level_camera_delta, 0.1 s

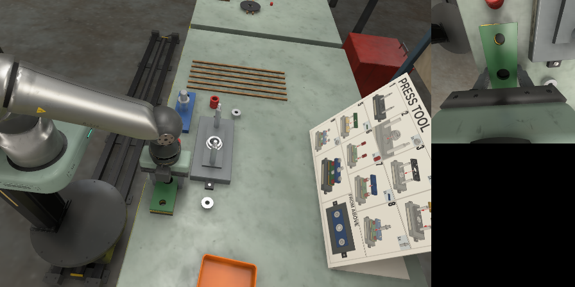R -66 634 353, 0 100 0, 100 0 -9, 56. Base. Camera 649, 7 79 61, 100 -9 0

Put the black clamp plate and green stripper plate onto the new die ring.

R500491501500500500490 B500500500
